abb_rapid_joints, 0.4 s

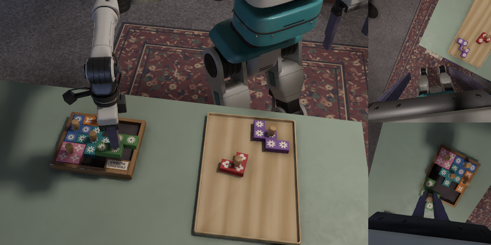R joints 69 101 -69 78 -86 91 -94, 287 -681 136, 1 0 -100, -95 32 0, 21. L joints 114 16 -83 103 116 -98 90, 345 14 281, 0 0 -100, 0 -100 0, 128. Torso joints 342. Base. Camera 1021 -834 1098, -57 28 -77, 44 90 0
T_ROB_R: MoveAbsJ [69.2,100.7,-69.1,77.6,-86.1,90.9,-93.8], vmax, fine, tool0;
T_ROB_R: g_MoveTo 20.5;
T_ROB_L: MoveAbsJ [113.7,16.5,-82.7,103.0,115.6,-97.8,89.9], vmax, fine, tool0;
T_ROB_L: g_MoveTo 128.0;
Set_torso [341.9];
Set_base [0.0,0.0,0.0];

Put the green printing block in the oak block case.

T_ROB_R: MoveAbsJ [67.6,103.8,-72.4,70.9,-83.7,87.6,-103.5], vmax, fine, tool0;
T_ROB_R: g_MoveTo 0.0;
Set_base [-0.2,0.0,0.0];
